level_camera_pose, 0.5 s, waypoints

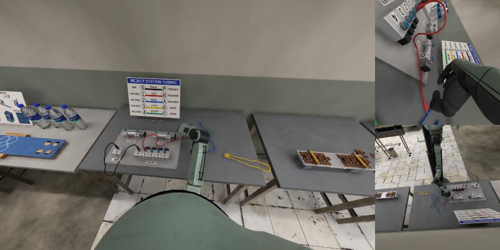R -6 713 561, 16 83 54, -87 -14 47, 11, tips 22 35 128, 24 77 131, 8 53 89, -14 49 79. Base. Head -15 48. Camera 799, 0 74 67, 100 0 0
R499678390516583554413486547011t500500500i500500500m500500500r500500500 B500500500 E500500

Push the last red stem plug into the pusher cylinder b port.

R514689403530591528439496579011t500499500
